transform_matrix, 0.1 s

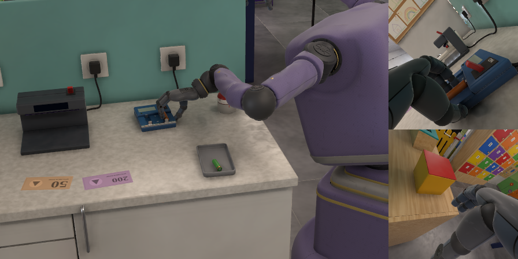R 479 31 263, 0 0 -100, 100 0 0, 83, tips 17 -11 104, 26 92 107, 7 92 107. L 514 515 28, 28 32 -91, -58 -70 -42, 30, tips 16 -16 105, 26 -62 107, 7 -62 107. Camera -618 1952 915, 52 -72 -46, -82 -57 -3
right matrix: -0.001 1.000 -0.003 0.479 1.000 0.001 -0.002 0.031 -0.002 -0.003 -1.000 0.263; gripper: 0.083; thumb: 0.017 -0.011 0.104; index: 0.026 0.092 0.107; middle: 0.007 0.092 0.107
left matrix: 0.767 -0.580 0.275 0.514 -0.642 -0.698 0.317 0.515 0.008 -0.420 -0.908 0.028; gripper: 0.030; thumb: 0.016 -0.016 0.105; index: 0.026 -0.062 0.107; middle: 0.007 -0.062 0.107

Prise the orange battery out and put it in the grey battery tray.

right matrix: -0.001 1.000 -0.002 0.479 1.000 0.001 -0.002 0.031 -0.002 -0.002 -1.000 0.263
left matrix: 0.766 -0.561 0.313 0.513 -0.642 -0.675 0.364 0.515 0.007 -0.480 -0.877 0.027; gripper: 0.015; thumb: 0.018 -0.039 0.100; index: 0.026 -0.046 0.101; middle: 0.007 -0.053 0.104
